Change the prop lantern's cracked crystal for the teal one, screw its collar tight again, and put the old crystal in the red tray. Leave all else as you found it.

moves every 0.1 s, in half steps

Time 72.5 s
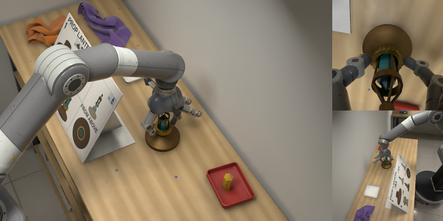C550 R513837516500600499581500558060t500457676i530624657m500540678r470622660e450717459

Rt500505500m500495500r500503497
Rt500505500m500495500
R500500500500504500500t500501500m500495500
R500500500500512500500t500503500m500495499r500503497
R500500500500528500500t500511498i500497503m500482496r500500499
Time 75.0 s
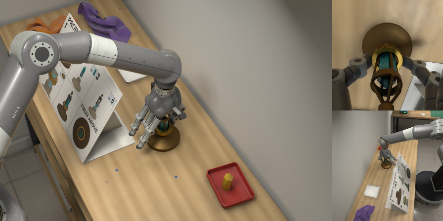C550 R512837517500600500417500444050t500461675i530608670m500535678r470598675e429725483

R503500494499540499500
R501500499500528500500
hold
hold
R501500499500504500500
Rt500516496m500474492
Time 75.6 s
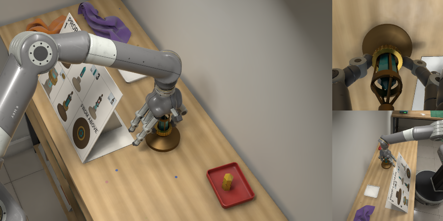C550 R512837516500600500409500459051t500461675i530608670m500535678r470598675e428727485

Rt500506499m500491498
Rt500499500m500501500
Rt500498500m500502500
R499498499t500497500m500502500
R497490500t500496500m500503500
R500478500500500500500t500487500i500508494m500512500r500513492
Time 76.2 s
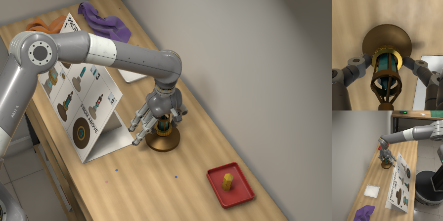C550 R512836516500600500408500460058t500458676i530608670m500539678r470598675e428726485

R500452500500490500500t500481500i500512491m500517500r500519488
R500426500500476500500t500486500i500512490r500519487
R500404500500452500500t500493500i500509493r500513490
R501394499500430500500i500505496r500509492
R503388497500422500500
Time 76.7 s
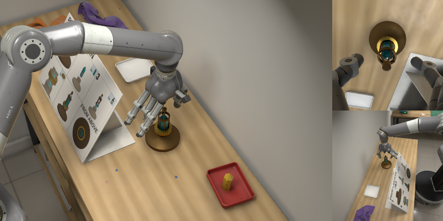C550 R512815516501600500428501431090t500442676i530620661m500555678r470620660e426716477

R505388491499426501500i500505496r500504497
R516398471499440501500
R527414454499458501500
R528436452500474503500
R523456461501484501500i500502498
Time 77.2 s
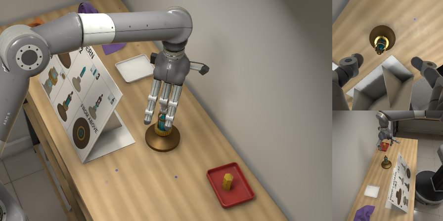C550 R517789508500600500470500404090t500442676i530623659m500555678r470625657e429707465

R512478481500492500500
hold
Ri500503497
R500502500
hold
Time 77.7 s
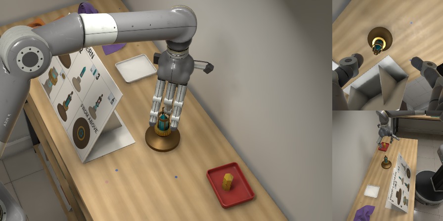C550 R519787505500600500474500403090t500442676i530622659m500555678r470624657e430706463

hold
hold
hold
hold
hold
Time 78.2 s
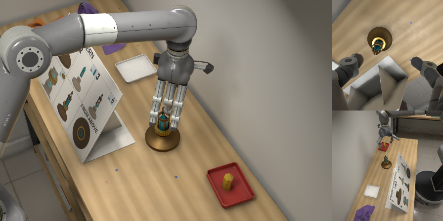C550 R519787505500600500474500403090t500442676i530622659m500555678r470624657e430706463

hold
hold
hold
hold
hold
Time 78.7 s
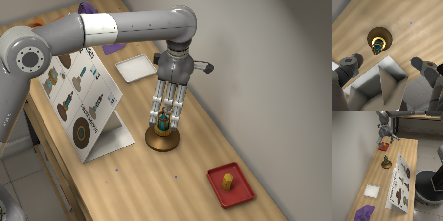C550 R518787505500600500474500403090t500442676i530622659m500555678r470624657e430706463

done
